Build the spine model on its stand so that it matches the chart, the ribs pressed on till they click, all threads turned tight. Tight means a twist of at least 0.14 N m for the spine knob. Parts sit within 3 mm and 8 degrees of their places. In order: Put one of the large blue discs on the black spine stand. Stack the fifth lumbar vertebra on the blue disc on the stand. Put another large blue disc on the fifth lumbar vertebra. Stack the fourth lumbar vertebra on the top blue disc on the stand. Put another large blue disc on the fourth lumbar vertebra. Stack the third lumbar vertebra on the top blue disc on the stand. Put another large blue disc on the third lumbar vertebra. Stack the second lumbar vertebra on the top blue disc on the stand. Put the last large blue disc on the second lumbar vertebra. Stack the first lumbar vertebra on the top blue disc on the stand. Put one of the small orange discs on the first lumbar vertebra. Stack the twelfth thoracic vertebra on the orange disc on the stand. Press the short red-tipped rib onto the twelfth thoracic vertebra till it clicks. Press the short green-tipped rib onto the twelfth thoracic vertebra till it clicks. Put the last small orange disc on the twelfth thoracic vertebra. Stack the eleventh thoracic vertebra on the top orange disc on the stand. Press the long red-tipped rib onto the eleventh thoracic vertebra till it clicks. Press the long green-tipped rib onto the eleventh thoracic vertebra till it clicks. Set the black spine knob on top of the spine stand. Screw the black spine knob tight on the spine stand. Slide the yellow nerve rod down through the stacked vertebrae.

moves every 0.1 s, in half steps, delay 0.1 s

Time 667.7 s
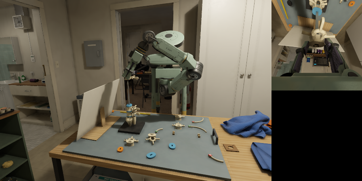C513 R488533484447584507488501401047e593533496

R500502500
R500506500
R500508500
R500506500
R503504500
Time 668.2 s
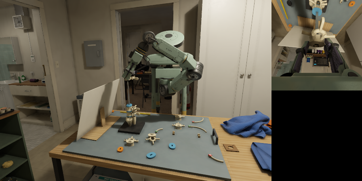C513 R488534484447584507488501401047e593534496

hold
hold
R501500499
R500502500
R500506500
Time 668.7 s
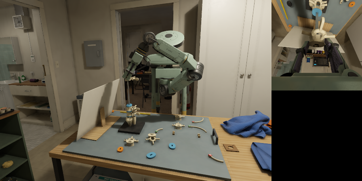C513 R488535484447584507488501401047e594534496

R499510501
R499510501
R499510501
R501506501
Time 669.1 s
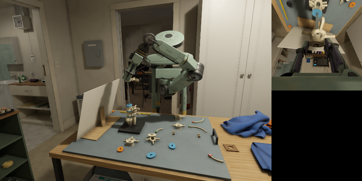C513 R488537484447584507488501401047e594535495

R501504499
hold
R500502497
R499500499
